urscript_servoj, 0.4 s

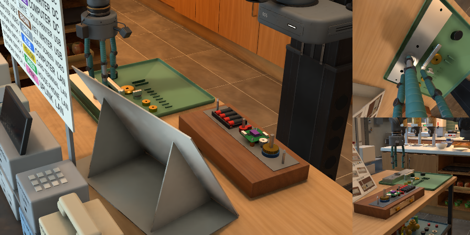R joints 1 8 64 52 -22 76 -15, 709 -87 920, 0 -1 -100, -27 -96 1, 58. Torso joints 813. Camera 1228 1229 1567, -44 -75 -49, -86 50 1
servoj([0.0171, 0.1466, 1.1185, 0.9002, -0.3815, 1.3257, -0.2575])
rq_move(140)
set_torso([0.813])

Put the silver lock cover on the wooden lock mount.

servoj([0.0443, 0.1339, 1.2167, 0.8124, -0.3674, 1.3011, -0.2760])
